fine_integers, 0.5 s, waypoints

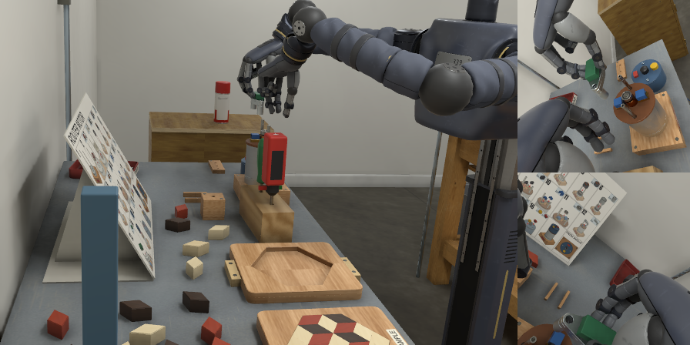R 535 -204 271, 0 0 -100, 98 -20 0, 18, tips 15 29 124, 24 61 125, 6 62 125, -10 43 56, -22 42 51. L 541 -52 258, 0 0 -100, -15 99 0, 29, tips 15 -25 125, 24 -69 126, 6 -69 126, -10 -40 66, -21 -39 60. Base. Camera 1147 1190 509, -40 -87 -28, -92 39 7
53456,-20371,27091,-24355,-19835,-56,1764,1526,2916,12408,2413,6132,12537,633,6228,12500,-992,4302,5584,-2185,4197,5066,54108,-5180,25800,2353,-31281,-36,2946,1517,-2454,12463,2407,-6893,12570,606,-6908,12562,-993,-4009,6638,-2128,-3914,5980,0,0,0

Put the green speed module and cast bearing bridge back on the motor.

51564,-18413,25698,-24290,-19931,77,270,1592,4057,12126,2306,5514,12351,606,5745,12316,-1004,4326,5576,-2113,4115,5127,54126,-5210,25793,2354,-31284,-36,2926,1509,-2486,12425,2413,-6913,12574,604,-6901,12566,-997,-4009,6644,-2060,-3870,5984,9,0,-1
